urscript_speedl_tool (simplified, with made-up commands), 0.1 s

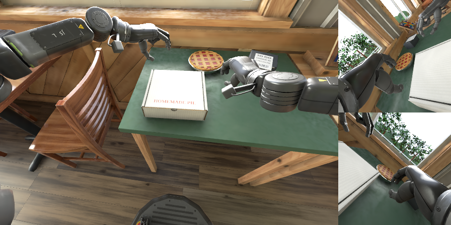R 203 330 399, -4 86 51, -11 -52 85, 25, tips 16 29 123, 23 69 125, 6 69 124, -10 40 65, -22 39 59. L -45 289 514, 39 88 27, -83 46 -32, 63, tips 16 -8 124, 23 -85 125, 6 -85 125, -10 -40 66, -21 -39 59. Base. Camera 440, -2 80 59, 100 2 0

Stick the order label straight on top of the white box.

right: speedl(in_tool([-0.246, 0.057, 0.086, -0.69, -0.21, 0.45]), a=5)
right: rq_move(165)
right: set_thumb([0.000, 0.000, 0.000])
right: set_index([0.000, 0.000, 0.000])
right: set_middle([0.000, 0.000, 0.000])
right: set_ring([0.000, 0.000, 0.000])
right: set_little([0.000, 0.000, 0.000])
left: speedl(in_tool([0.051, 0.027, -0.008, 0.00, 0.00, 0.00]), a=5)
left: rq_move(88)
left: set_thumb([0.000, 0.000, 0.000])
left: set_index([0.000, 0.000, 0.000])
left: set_middle([0.000, 0.000, 0.000])
left: set_ring([0.000, 0.000, 0.000])
left: set_little([0.000, 0.000, 0.000])
set_base([0.000, 0.000, 0.00])
